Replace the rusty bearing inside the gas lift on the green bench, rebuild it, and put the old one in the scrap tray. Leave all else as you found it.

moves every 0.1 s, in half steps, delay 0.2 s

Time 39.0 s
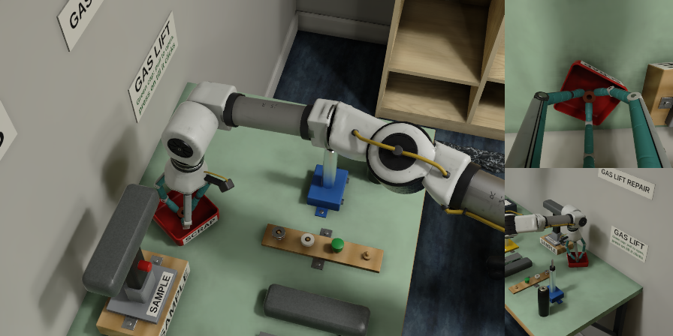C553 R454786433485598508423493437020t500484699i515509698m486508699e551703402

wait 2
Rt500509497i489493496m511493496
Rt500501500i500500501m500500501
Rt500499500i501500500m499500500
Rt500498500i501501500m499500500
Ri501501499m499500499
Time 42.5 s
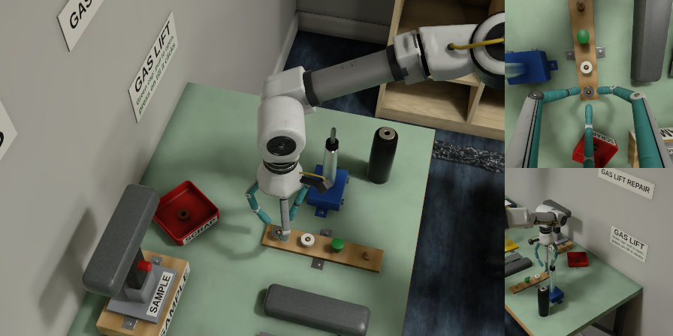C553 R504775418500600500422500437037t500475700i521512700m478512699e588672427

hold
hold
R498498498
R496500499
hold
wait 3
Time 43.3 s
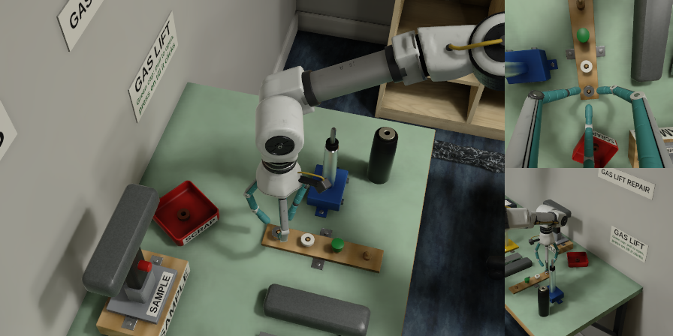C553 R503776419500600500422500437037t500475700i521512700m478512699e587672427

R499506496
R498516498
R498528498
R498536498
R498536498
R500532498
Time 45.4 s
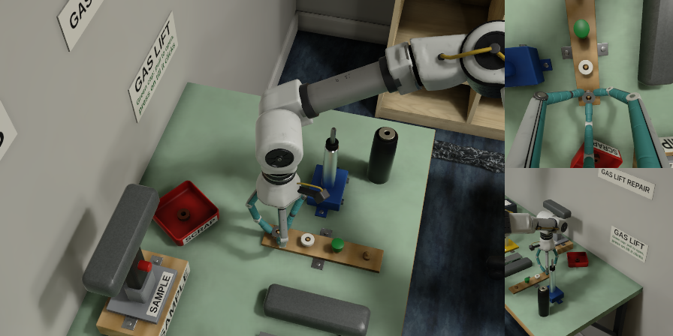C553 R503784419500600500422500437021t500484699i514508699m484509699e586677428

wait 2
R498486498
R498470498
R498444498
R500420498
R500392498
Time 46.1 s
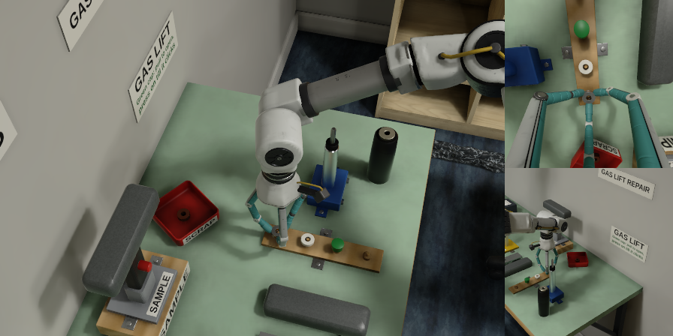C553 R503782419500600500422500437021t500484699i514508699m485509699e586675427

R500372498
R502358500
R509354506
R521358517
R532366532
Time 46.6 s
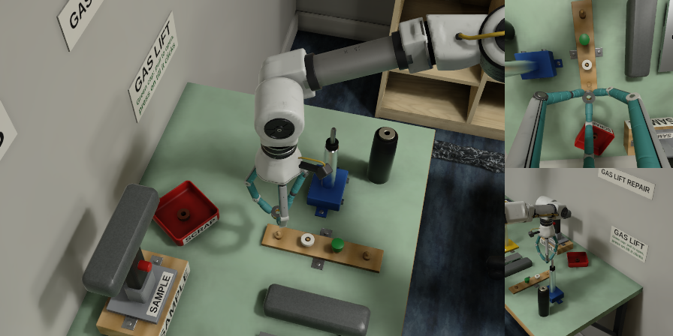C553 R503760419500600500422500437021t500484699i514508699m485509699e591664425

R550382552
R564400570e568464507
R580426584
R590448592500500498500
R592470594
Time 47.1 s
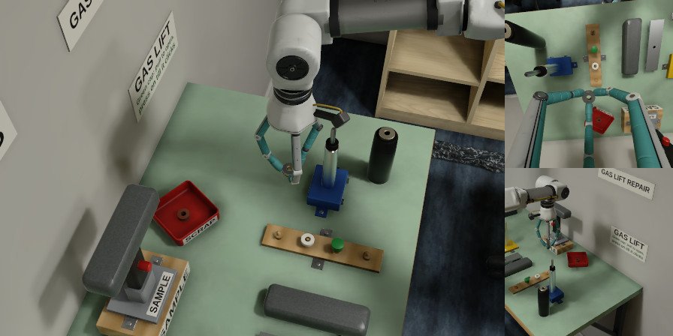C553 R512736428500600500422500437021t500484699i514508699m485509699e603655426

R585486589
R565502568
R543510545
R522512521
hold
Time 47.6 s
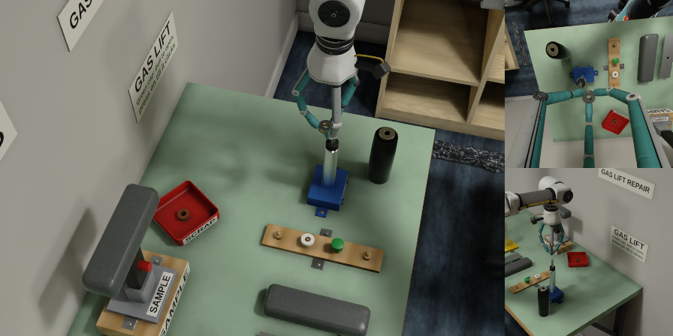C553 R528731445500600500422500437021t500484699i514508699m485509699e616656429

hold
hold
hold
R499504496
R499510496
R501518496
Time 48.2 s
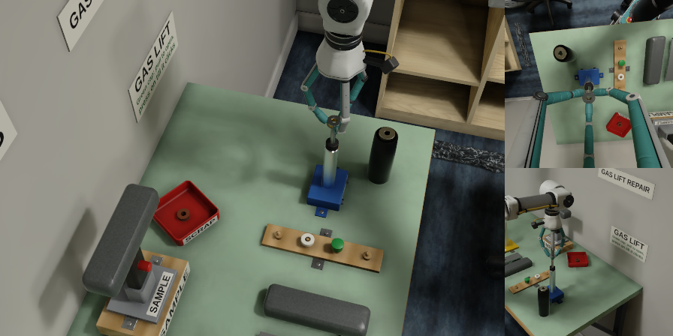C553 R530733448500600500422500437021t500484699i514508699m485509699e617656430

R501520496
R501520496
R499516496
R498510498i482491493
hold
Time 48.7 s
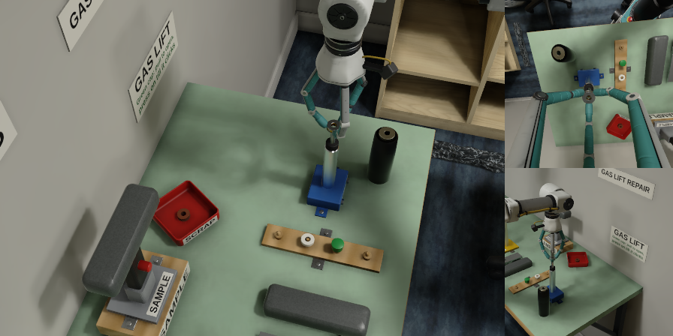C553 R530737447500600500422500437021t500484699i514508699m485509699e617658431

hold
hold
hold
Rt500509498i487493496m513493496
Rt500503499i495497499m504497499
Rt500499500i501500500m499500500
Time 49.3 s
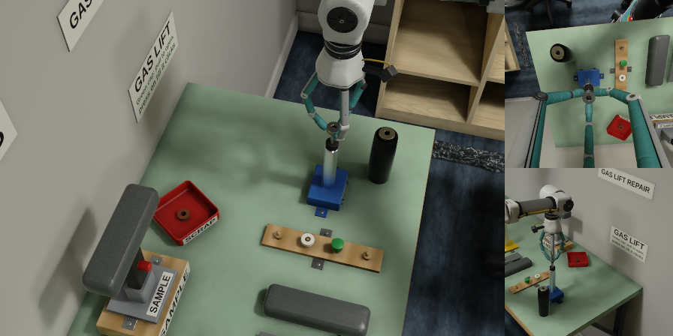C553 R530737447500600500422500437021t500484699i514509699m485509699e617658431

Rt500499500i501501500m499500500
Rt500498500i501501500m499501500
Rt500498500i501501500m498501500
Rt500498500i501501500
Rm499500500
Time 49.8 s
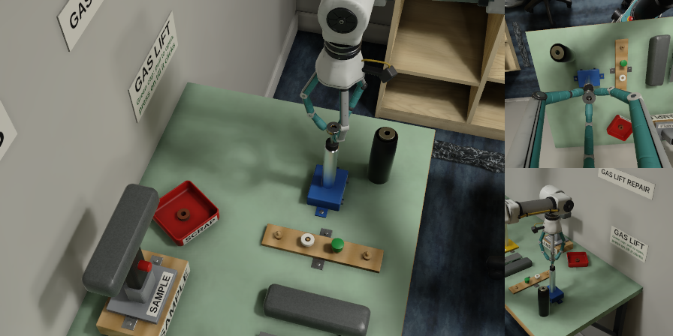C553 R530738447500600500422500437028t500480699i517510700m482511699e617658431

Rt500499500i503501500
R498488498t500498500m499500500
R498478498
R498470498t500499501
R499470496
R499476496m500501500
hold
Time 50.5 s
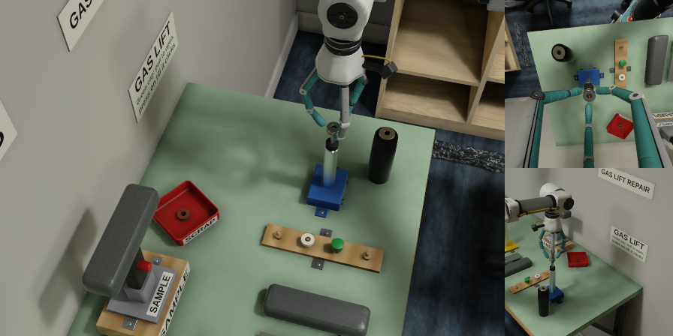C553 R530734448500600500422500437032t500478700i519511700m480511699e617657430

hold
Rt500504500i497498500m501499501
Rt500509500i493496500m506496501
Rt500506500i491494500m510494500
Rt500506500i495497500m505497500
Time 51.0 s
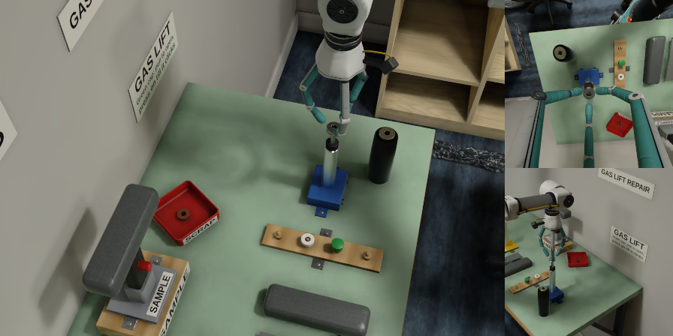C553 R530733447500600500422500437025t500482700i516510700m482510700e617656430

Rt500502499m502499499
Rt500507498i494497498m506497498
R500500498t500502500i498499500m502499500
R500506498t500502500i496498499m503498499
R500516498t500498501i502501501m499500501
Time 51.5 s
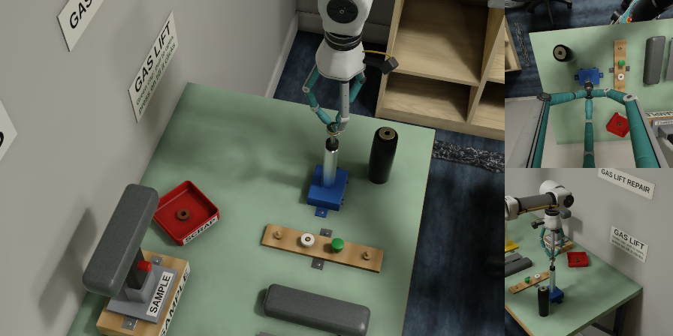C553 R530733447500600500422500437006t500491699i508504699m492505699e617656430

R498524498m499500501
R499528496
R499534496
R500542498m499501501
R500546498i502502501m499502501
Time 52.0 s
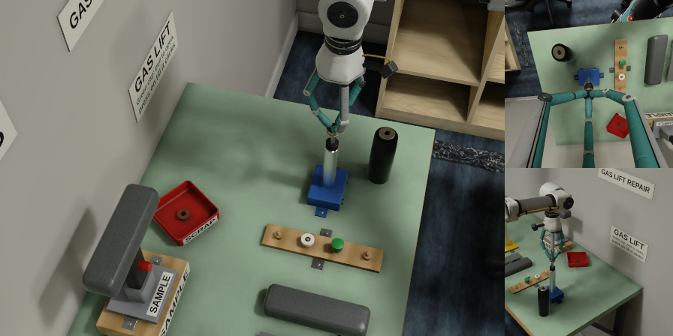C553 R530736447500600500422500437007t500489699i508504699m491504699e617658431

R500548498e500518508
R500548498i502502501m498502501e496516507
R500548498i502502502
R500546498m498502502
R500542498i502502502m498502502
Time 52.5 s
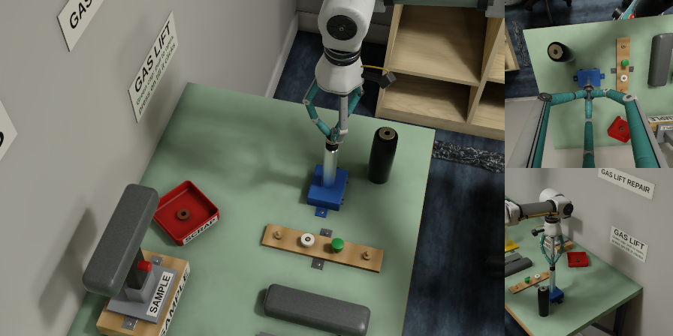C553 R530742448500600500422500437008t500489699i509505699m491505699e617660431

R500538498i500501501m500501501
R500538498t500504499i495498499m505498499
Rt500508497i489495496m511495496
Rt500510497i487493495m513493495
hold
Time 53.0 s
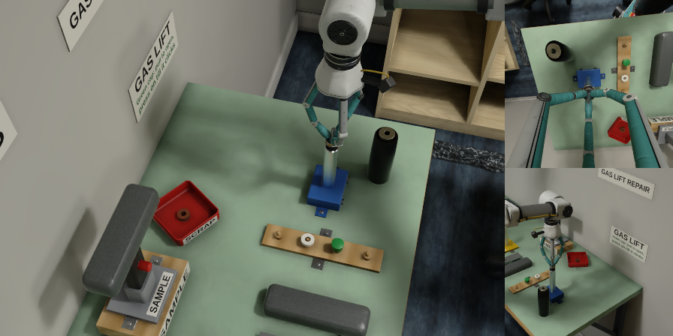C553 R530743447499600501422500437006t500490698i508504698m492504698e617660432

hold
R500522498
R500504498t500507499i491496498m509495498
R500470498t500502499i497498499m503498499
R498436491t500499500i501500500m499500500
R488418462t500498500m499500500
R476420425t500498500i501501500m499501500
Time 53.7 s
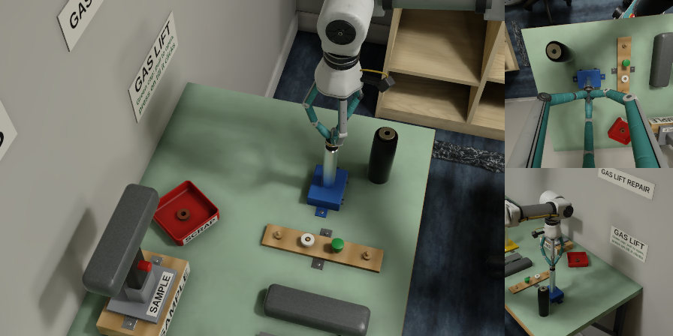C553 R530743448501600500422501437007t500490698i509504698m492504698e616660431

R463458391t500498500i502502500m498502500
R454494375t500491501i508505501m491505501
R455532373t500489501i510507501m489507501
R457560380t500491501i509506501m491506501e453500489
R465590400t500495501m495503501
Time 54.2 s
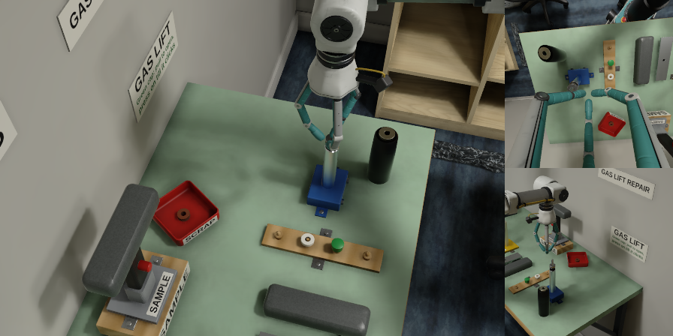C553 R524733432500600500422501437021t500482698i515508698m486508699e612653427

R472614422
R483630449
R492638470
R497638485
R497628493
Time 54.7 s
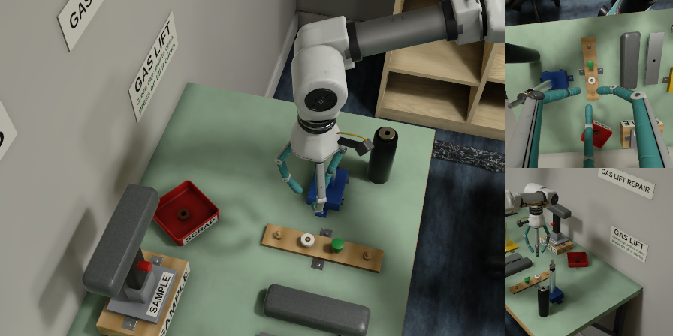C553 R518752415501600501422501437037t500475700i521512699m479512700e602658427

R499604496
R499572496
R501540496
hold
R500506498
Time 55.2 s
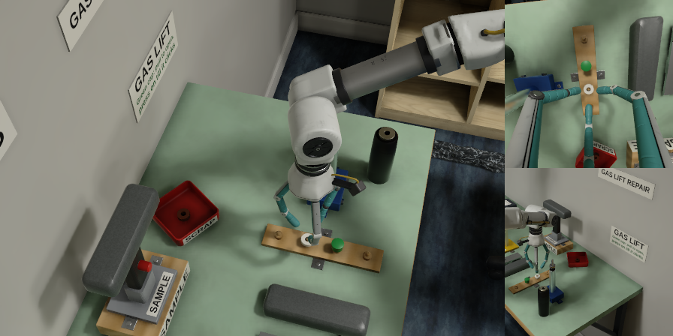C553 R518774415501600500422500437037t500475700i521512699m478512700e598668430

hold
hold
hold
R498506498
R498516498
R498530498
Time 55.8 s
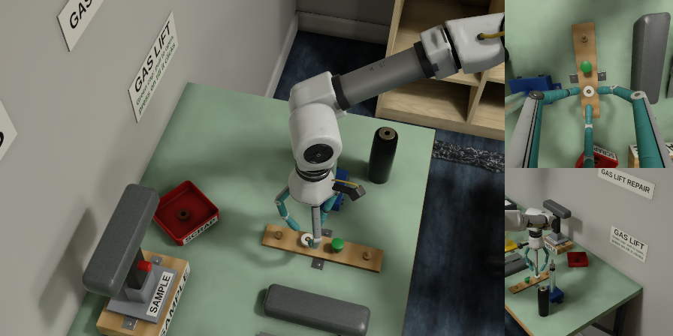C553 R518776415500600500422500437037t500475700i521512699m478512700e598669430

R500538500
R500538500
R500532498
hold
R499508496
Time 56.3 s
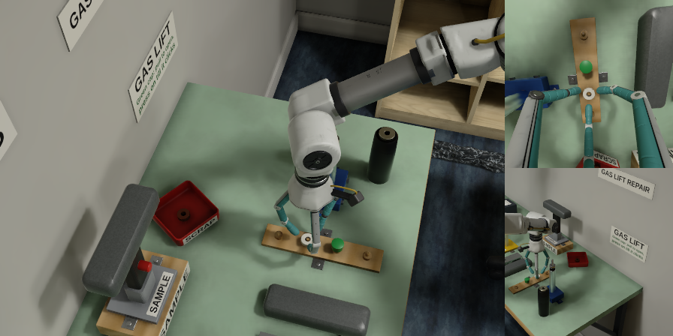C553 R518782415500600500422500437037t500475700i521512699m478512700e597672431

hold
R500500498t500503500i499499501m503499500
Rt500505500i497498501m505497500
Rt500505500i496498500
Rt500505500i495497500m505497500
